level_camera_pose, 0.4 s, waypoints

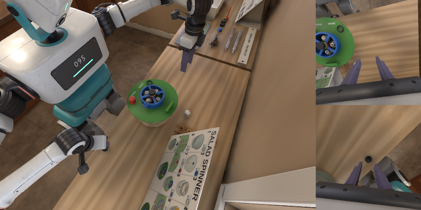R -260 690 203, -2 97 24, -100 0 -6, 42. L 122 515 516, -1 100 0, 50 1 86, 52. Base. Camera 745, -1 86 51, 100 1 0
R435673301498597524400500494042 L531629379499600500550501586052 B500500500

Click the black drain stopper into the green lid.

L562636396500600500543500590052
